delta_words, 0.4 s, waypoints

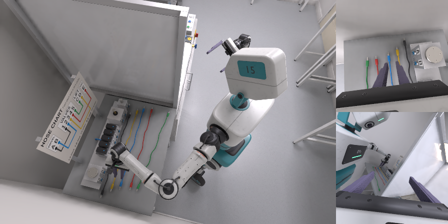R 299 890 793, -77 7 -64, -61 -39 69, 128. L -274 1153 164, -16 93 -33, -97 -9 22, 28. Base. Camera 1243, 1 89 45, 100 -1 0

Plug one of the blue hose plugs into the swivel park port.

R right 0 L right 3 down 27 near 29 ccw 1 tipright 1 B500500500
